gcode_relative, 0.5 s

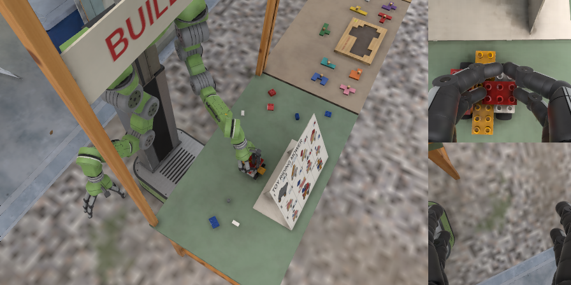R 155 -502 144, 20 -28 -94, -21 -95 24, 126, tips 18 -74 147, 18 74 147, -18 74 147, -18 -74 147. L 540 27 78, 52 2 -85, 5 -100 1, 0, tips 18 10 142, 18 -4 141, -18 -24 146, -18 26 146. Base. Camera 759 -557 1387, -29 39 -87, 80 60 0

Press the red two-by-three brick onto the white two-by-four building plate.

T1 G91 G1 X1.7 Y0.1 Z-0.3
T2 G91 G1 X1.0 Y0.1 Z17.2
